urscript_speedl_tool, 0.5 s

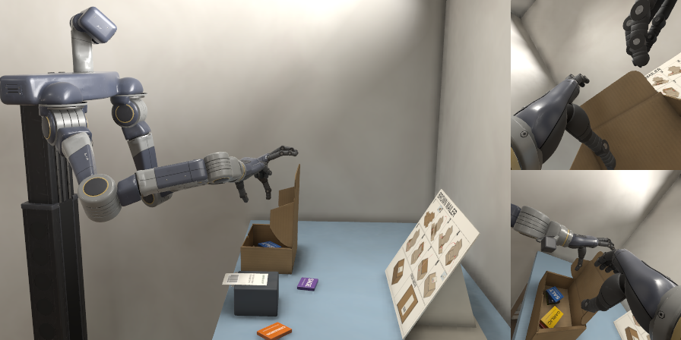R -13 364 1573, 25 80 55, 39 -60 69, 77, tips 15 1 124, 21 93 125, 4 93 125, -12 94 122, -28 95 107. L 92 368 1706, 85 50 -13, -50 86 8, 96, tips 16 36 106, 21 -130 107, 4 -130 108, -13 -131 105, -31 -125 84. Base. Camera 1486, 0 20 98, 100 1 0

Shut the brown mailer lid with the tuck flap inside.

speedl(in_tool([-0.001, 0.001, 0.001, 0.00, -0.01, 0.00]), a=5) # right
rq_move(49) # right
set_thumb([0.000, 0.000, 0.000]) # right
set_index([0.000, 0.000, 0.000]) # right
set_middle([0.000, 0.000, 0.000]) # right
set_ring([0.000, 0.000, 0.000]) # right
set_little([0.000, 0.000, 0.000]) # right
speedl(in_tool([-0.005, 0.008, 0.034, 0.00, 0.00, 0.00]), a=5) # left
rq_move(0) # left
set_thumb([0.000, 0.000, 0.000]) # left
set_index([0.000, 0.000, 0.000]) # left
set_middle([0.000, 0.000, 0.000]) # left
set_ring([0.000, 0.000, 0.000]) # left
set_little([0.000, 0.000, 0.000]) # left
set_base([0.000, 0.000, 0.000])
